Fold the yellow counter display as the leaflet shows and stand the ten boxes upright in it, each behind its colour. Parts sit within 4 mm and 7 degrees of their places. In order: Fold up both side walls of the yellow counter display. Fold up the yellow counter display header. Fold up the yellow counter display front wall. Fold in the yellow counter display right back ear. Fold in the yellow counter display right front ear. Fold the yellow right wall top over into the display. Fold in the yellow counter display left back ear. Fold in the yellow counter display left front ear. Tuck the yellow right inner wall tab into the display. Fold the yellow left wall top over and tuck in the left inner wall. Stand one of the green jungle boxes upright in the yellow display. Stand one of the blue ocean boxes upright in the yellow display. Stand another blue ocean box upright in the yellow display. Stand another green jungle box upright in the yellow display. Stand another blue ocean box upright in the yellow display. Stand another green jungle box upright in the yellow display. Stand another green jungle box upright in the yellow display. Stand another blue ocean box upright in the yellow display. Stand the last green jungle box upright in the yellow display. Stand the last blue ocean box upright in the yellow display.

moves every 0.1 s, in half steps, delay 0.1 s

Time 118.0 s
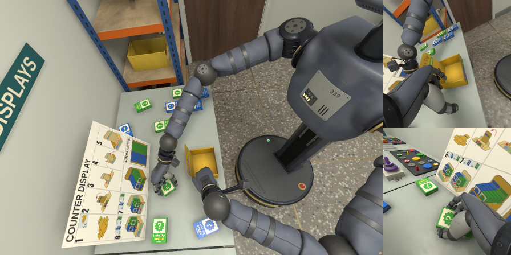C560 R453698290527587458415501448039t515509624i515581626m506545563r490543556l478542551e501628386 L500678291507600503540500408048t515497624i515410625m506457574r490460566l479461559e575638236

Ri500508500m500499507r500496503l501497503
Rt500496500m500498508r500499505l500499504
Rt500499500m500499507r500499504l501497505
Rm500500505r500502505l500499506
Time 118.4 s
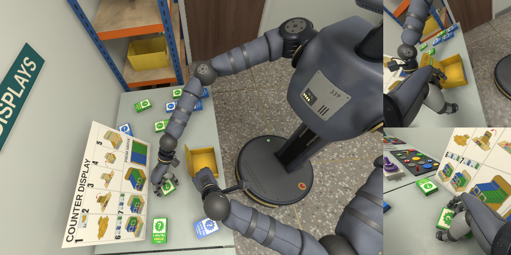C560 R453698290527587458415501448048t515503624i515590626m506543570r490541560l478540554e501628386 L500678291507600503540500408048t515497624i515410625m506457574r490460566l479461559e575638236

R500492500r500499505
R500476500r500499504
R500462500
R501458502r500500501l501500501
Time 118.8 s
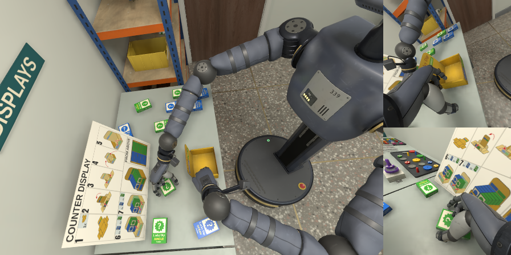C560 R453695290527587457415500448048t515503624i515590626m506543574r490540565l478539559e501626387 L500678291507600503540500408048t515497624i515410625m506457574r490460566l479461559e575638236

R503468501e492470507
hold
hold
hold
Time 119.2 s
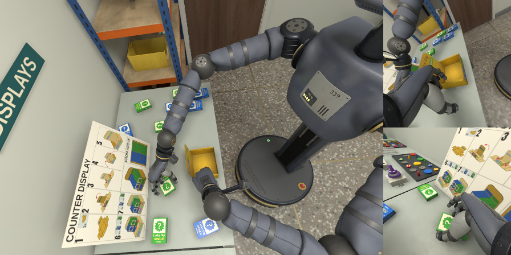C560 R453690290526587458415500448048t515503624i515590626m506544574r490540566l479539560e499621388 L500678291507600503540500408048t515497624i515410625m506457574r490460566l479461559e575639236

hold
R496488514505498502500 L497492497501492497500
R491476529510494503500 L490482491502484495500
R484462546515492505500 L485472486506474492500
R484456557519490506500 L479466484507468489500
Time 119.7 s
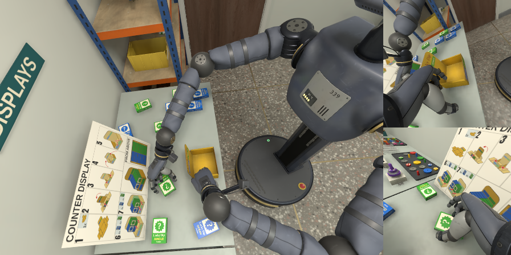C560 R453688292526588460415501447048t515503624i515590626m506544574r490540566l479539560e499619390 L500677291508600504543500410048t515497624i515410625m506457574r490460566l479461559e575638235

R486458552517492505500 L479464482509464488500
R490470538512494504500 L479466482509464488500
R494484519507496502500 L472474482511464490500
L464484487511464490500
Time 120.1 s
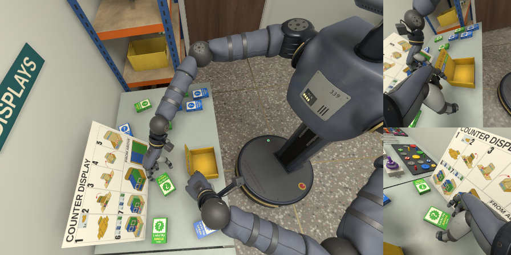C560 R449680304525593473419504442048t515503624i515590626m506544574r490540566l479539560e498612397 L495669287515598513566500425048t515497624i515410625m506457574r490460566l479461559e575635234

L461500491511464490500
R500502500 L459508493512464492500
L460512495513464493500
L461514497513464493500
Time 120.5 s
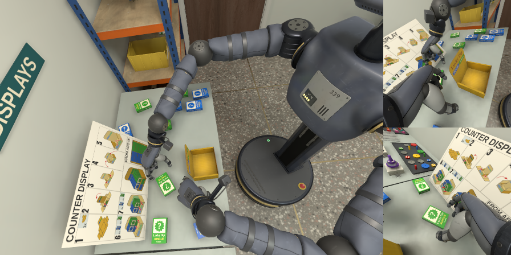C560 R449679304525593474419505441048t515503624i515590626m506544574r490540566l479539560e498612397 L487668285517595526584500445048t515497624i515410625m506457574r490460566l479461559e573635236

L463518498513464493500e496506508
L465520498513464495500
L465518498514464497500
L466518499514464497500
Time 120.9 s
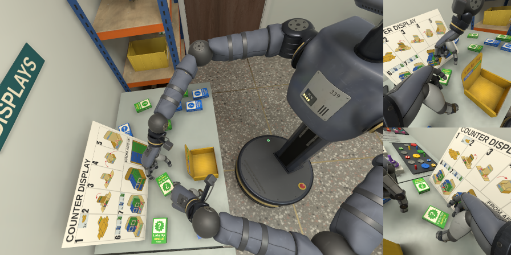C560 R449679304525593474419505441048t515503624i515590626m506544574r490540566l479539560e498612397 L479671285513591539595500469048t515497624i515410625m506457574r490460566l479461559e572637238

L466518499515464499500
L468522499513464500500
L468522499513464500500
L470522500515464501500
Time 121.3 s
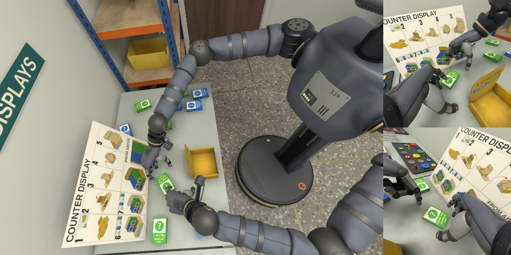C560 R449679304525593474419505441048t515503624i515590626m506544574r490540566l479539560e498612397 L471675286502586551600500495048t515497624i515410625m506457574r490460566l479461559e572640240

L470522500516464503500
L472522499514464504500
L473524501514464504500
L475526501514464504500
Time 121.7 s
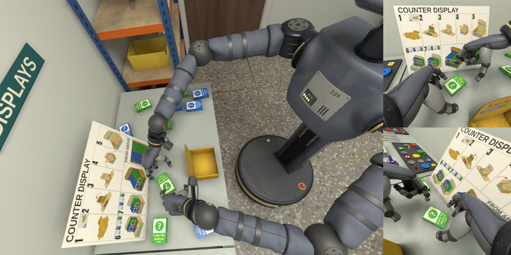C560 R449679304525593474419505441048t515503624i515590626m506544574r490540566l479539560e498612397 L464680286487580558598500522048t515497624i515410625m506457574r490460566l479461559e572645243

L477528502513462506500
L479528501513464506500
L484528502510474505500
L489528500506482504500
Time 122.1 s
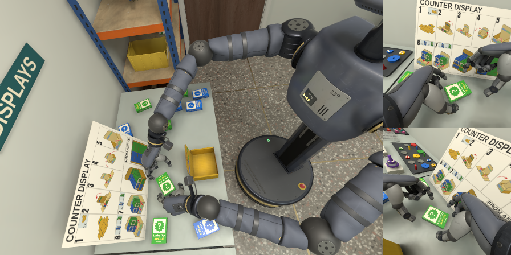C560 R449679304525593474419505441048t515503624i515590626m506544574r490540566l479539560e498612397 L459684286470574560590500544048t515497624i515410625m506457574r490460566l479461559e573652247

L496518501e501510510
L499506503501496502500
L499500498500498500500
hold
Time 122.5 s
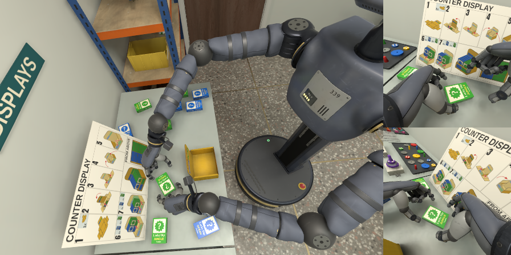C560 R449679304525593474419505441048t515503624i515590626m506544574r490540566l479539560e498612397 L456689286462571559584501554048t515497624i515410625m506457574r490460566l479461559e573654250

hold
hold
L502518499t500497500i500502500
L502536499t500492500i500507500m500500498r500500499l500500499
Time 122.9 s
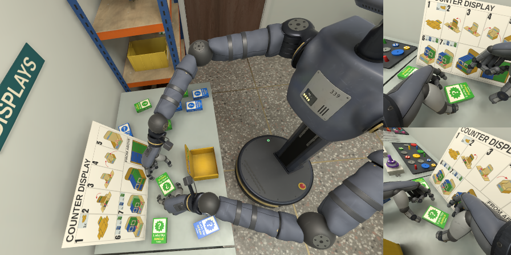C560 R449679304525593474419505441048t515503624i515590626m506544574r490540566l479539560e498612397 L456689286462571559584500554048t515497624i515410625m506457574r490460566l479461559e573654250

L502546499t500498500i500502500m500499500r500500501l500499500
L500538500t500493500i500506500m500500499r500500499l500500499
L500522500t500502500i500498500m500500501r500500501l500500501
L500508500
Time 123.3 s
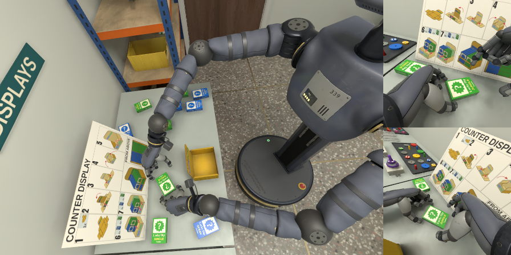C560 R449679304525593474419505441048t515503624i515590626m506544574r490540566l479539560e498612397 L456698286462571559584500554040t515491624i515415625m506456574r490460565l479461559e574657252

Li500497500
Lt500496500i500505500
Lt500488500i500512500
hold
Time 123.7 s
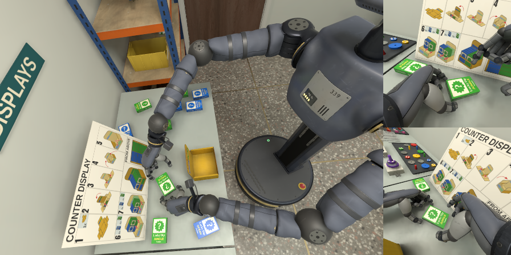C560 R449679304525593474419505441048t515503624i515590626m506544574r490540566l479539560e498612397 L456698286462571559584500554040t515491624i515416626m506457574r490460566l478461560e574657253

Lt500494500i500508500
Lt500498500i501504500m500500499r500500499l501500499
Lt500494499i501508499m500500497r500500497l501500497
L502496499t500492499
L502482499497502499500t501490499i501509499m500500497r500500497
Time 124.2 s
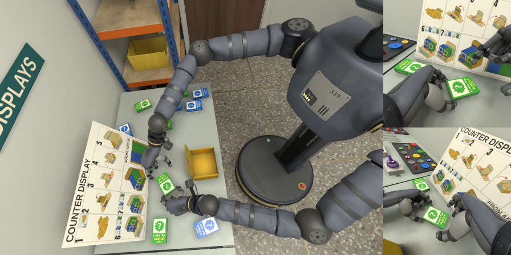C560 R449679304525593474419505441048t515503624i515590626m506544574r490540566l479539560e498612397 L456698286462571559584500554034t515488624i515420626m506457572r490460564l479461558e574657253

L504466499495508498500m500500497r500500497l501500497
L505458496489518493500i501509499m500500497
L508460493481526490500m500500497r500500497
L510462492478530491500m500500497r500500497l500500498
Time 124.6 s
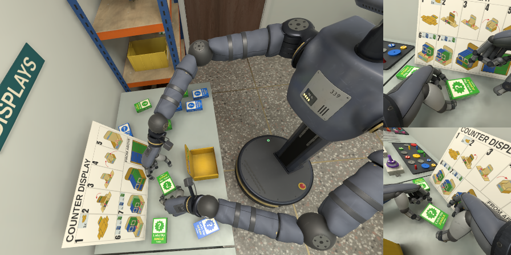C560 R449679304525593474419505441048t515503624i515590626m506544574r490540566l479539560e498612397 L457692285469576558589500546034t515488624i515421625m506457569r490460561l479461555e573653250

L511466494478532491500
L514466493478532491500m500500497r500499497l500500498
L516468490478532493500
L518470491477532495500m500500497l500499499
